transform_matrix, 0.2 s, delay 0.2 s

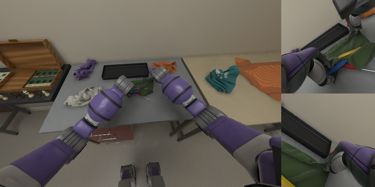R 631 -124 832, 21 0 -98, 98 0 21, 0, tips 14 39 125, 22 49 125, 4 50 125, -13 47 122. L 515 40 832, 0 0 -100, -99 -11 0, 24, tips 15 -27 124, 23 -66 125, 7 -66 125, -10 -40 66. Base. Head -5 55. Camera 142 -6 1342, 57 -5 -82, -9 -100 0
right matrix: 0.001 0.978 0.209 0.631 1.000 -0.002 0.002 -0.124 0.003 0.209 -0.978 0.832; gripper: 0.000; thumb: 0.014 0.039 0.125; index: 0.022 0.049 0.125; middle: 0.004 0.050 0.125; ring: -0.013 0.047 0.122
left matrix: 0.107 -0.994 -0.002 0.515 -0.994 -0.107 -0.001 0.040 0.000 0.002 -1.000 0.832; gripper: 0.024; thumb: 0.015 -0.027 0.124; index: 0.023 -0.066 0.125; middle: 0.007 -0.066 0.125; ring: -0.010 -0.040 0.066
base: 0.000 0.000 0.000
head: -0.086 0.958

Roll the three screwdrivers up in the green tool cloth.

right thumb: 0.019 0.071 0.111; index: 0.019 0.032 0.117; middle: 0.005 0.042 0.121
left matrix: 0.107 -0.994 0.000 0.515 -0.994 -0.107 -0.001 0.039 0.001 0.000 -1.000 0.824; thumb: 0.015 -0.027 0.125; middle: 0.007 -0.067 0.125
